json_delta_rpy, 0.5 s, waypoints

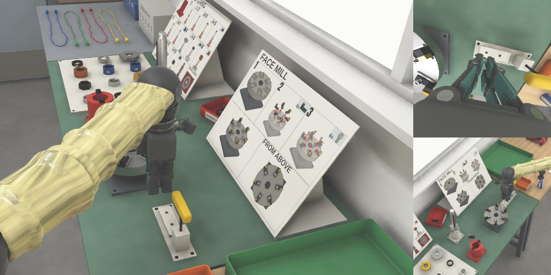R 797 -193 92, 0 0 -100, -10 -100 0, 8. Camera 570 -916 700, 35 76 -54, 92 -39 5

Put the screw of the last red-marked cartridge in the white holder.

{"arm": {"position": {"x": -1.3, "y": -8.0, "z": -43.4}, "rotation": {"roll": 0.1, "pitch": -0.2, "yaw": -0.4}, "grip": 0.00}}
